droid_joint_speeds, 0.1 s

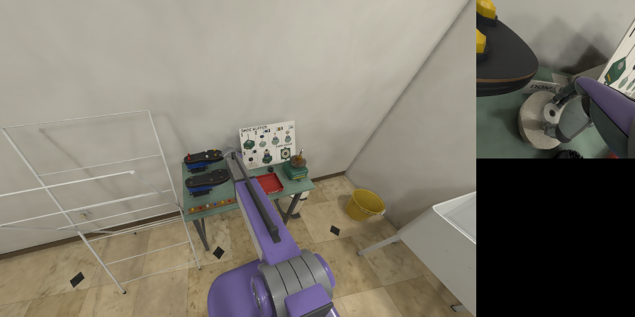R joints 2 78 181 -29 -51 53, 788 -89 53, 0 0 -100, 75 -67 0, 32, tips 15 19 122, 24 67 123, 7 66 123, -8 29 64, -17 30 57. Torso joints 697. Base. Camera 34 144 881, 67 -23 -70, -33 -95 0

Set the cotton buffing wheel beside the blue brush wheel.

[0.00, 0.00, 0.000, 0.00, 0.00, 0.00, 0.81, 0.000, -0.017, 0.001, -0.001, 0.010, 0.010, 0.000, 0.000, 0.000, 0.000, 0.000, 0.000, 0.000, 0.000, 0.000, 0.000, 0.000, 0.000, 0.00]
